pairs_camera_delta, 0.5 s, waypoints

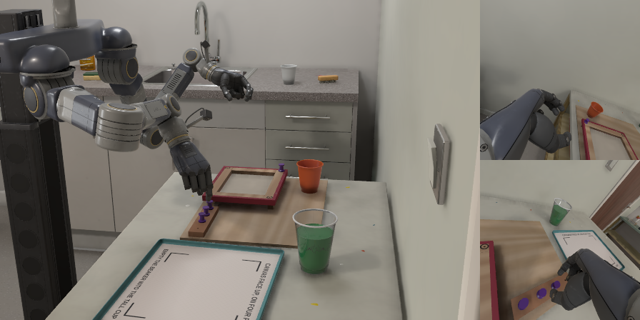R -92 86 1510, 16 91 39, 49 27 -83, 17, tips 15 24 124, 15 70 125, 7 43 74, -10 40 66, -21 39 60. L -6 -210 1962, 21 78 -59, -97 10 -22, 42, tips 15 -18 124, 24 -75 126, 6 -75 125, -10 -40 66, -21 -39 59. Base. Camera 646, -2 -95 -31

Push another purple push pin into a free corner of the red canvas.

R: position x=-11 y=+25 z=-15 rotation rx=+0.0 ry=+1.9 rz=+0.7 grip=-1 thumb thumb_x=+0 thumb_y=+1 thumb_z=-1 index index_x=+0 index_y=+1 index_z=+0 middle middle_x=+0 middle_y=+0 middle_z=+0 ring ring_x=+0 ring_y=+0 ring_z=+0 little little_x=-1 little_y=+0 little_z=+0 | L: position x=+0 y=+0 z=+0 grip=-1 thumb thumb_x=+0 thumb_y=+0 thumb_z=+0 index index_x=+0 index_y=+0 index_z=+0 middle middle_x=+0 middle_y=-1 middle_z=+0 little little_x=+0 little_y=+0 little_z=+0 | base forward=+0 left=+0 turn_left=+0.0
